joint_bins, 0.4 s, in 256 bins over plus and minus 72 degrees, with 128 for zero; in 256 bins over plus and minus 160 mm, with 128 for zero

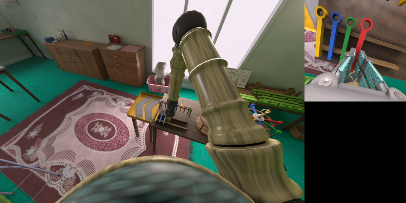R joints 118 -2 -4 111 33 -8 -4, 647 -239 78, 1 0 -100, -48 -88 0, 11. Torso joints 777. Base. Head -8 46. Camera 131 -12 871, 69 -10 -72, -14 -99 0

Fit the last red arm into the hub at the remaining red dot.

146 126 123 136 124 116 123 1 128 128 128 128 128 128
